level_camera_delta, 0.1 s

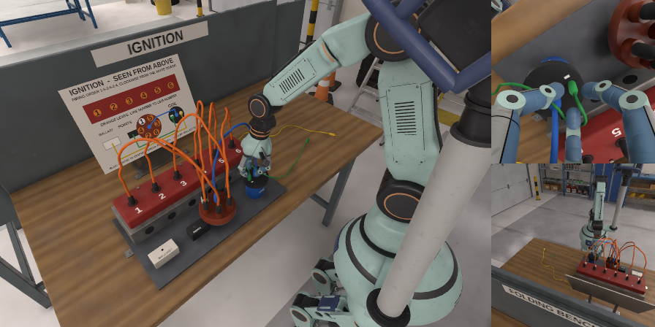R 22 641 631, -14 99 -3, -95 -12 29, 26, tips 0 -20 147, 17 10 146, -20 12 147. Base. Camera 1621, 0 69 72, 100 -1 0

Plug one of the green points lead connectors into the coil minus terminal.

R507487493500500500501t500500500i500500500m500500501 B500500500
